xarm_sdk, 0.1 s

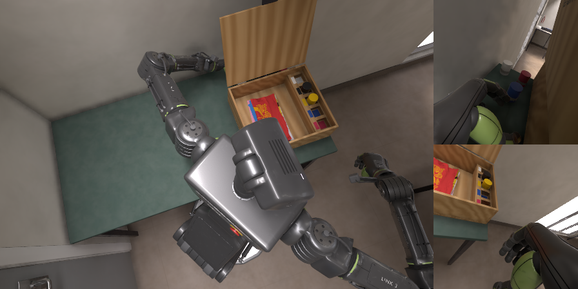R 391 -248 214, 0 0 -100, 86 51 0, 38, tips 8 6 124, 21 62 125, 4 57 125, -12 58 122, -28 59 109. L 489 376 78, 11 -80 -59, -99 -14 1, 55, tips 15 -12 125, 23 -82 125, 6 -82 125, -10 -41 66, -21 -39 60. Base. Camera -105 -41 1194, 22 24 -95, 66 -75 -3
right.set_servo_cartesian([391.3, -247.9, 213.5, -179.8, 0.1, 120.5])
right.set_gripper_position(335)
right.move_thumb(8.3, 6.5, 123.6)
right.move_index(20.9, 61.9, 125.2)
right.move_middle(4.1, 56.7, 125.1)
right.move_ring(-12.3, 57.6, 121.7)
right.move_little(-28.1, 59.2, 109.5)
left.set_servo_cartesian([489.4, 376.2, 77.6, 179.0, -54.1, -81.1])
left.set_gripper_position(490)
left.move_thumb(14.7, -11.8, 124.5)
left.move_index(23.5, -81.8, 125.3)
left.move_middle(6.3, -82.5, 125.5)
left.move_ring(-9.7, -40.5, 65.7)
left.move_little(-21.1, -38.7, 59.6)
base.move(0.0, 0.0, 0.0)

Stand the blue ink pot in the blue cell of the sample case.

right.set_servo_cartesian([391.7, -248.1, 213.5, -179.9, 0.1, 120.5])
right.move_thumb(8.5, 6.6, 123.6)
right.move_index(20.9, 62.1, 125.3)
right.move_middle(3.8, 56.5, 125.0)
right.move_ring(-12.3, 57.9, 121.8)
right.move_little(-28.0, 59.2, 109.5)
left.set_servo_cartesian([509.7, 364.7, 76.0, 179.0, -54.1, -81.0])
left.move_thumb(14.8, -11.5, 124.5)
left.move_index(23.4, -82.0, 125.3)
left.move_middle(6.3, -82.6, 125.5)
left.move_ring(-9.7, -40.6, 65.7)
left.move_little(-20.9, -38.7, 59.6)
base.move(0.1, -0.3, 0.0)
